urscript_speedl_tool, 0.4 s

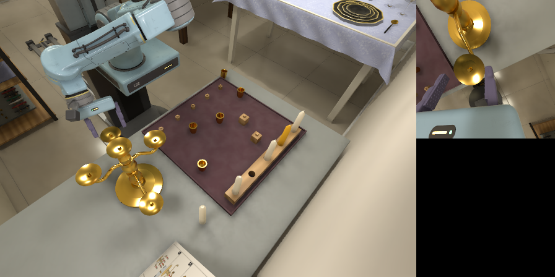R -316 535 394, 25 85 -45, -88 0 -48, 72. Camera 684, 2 82 58, 100 -2 0

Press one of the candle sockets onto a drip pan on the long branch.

speedl(in_tool([0.033, -0.147, -0.044, -0.04, -0.06, 0.05]), a=5)
rq_move(103)
